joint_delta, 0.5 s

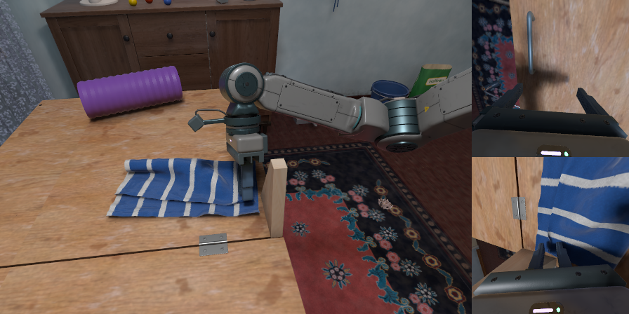R joints 19 34 93 61 -108 2, 545 -383 873, 0 42 -91, 16 -89 -42, 23. L joints 48 0 68 0 -115 0, 725 239 929, 0 0 -100, 0 -100 0, 110. Torso joints 759. Camera 588 -12 1276, -5 -76 -64, -100 8 -2

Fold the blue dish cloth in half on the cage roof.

R507499486554515512500
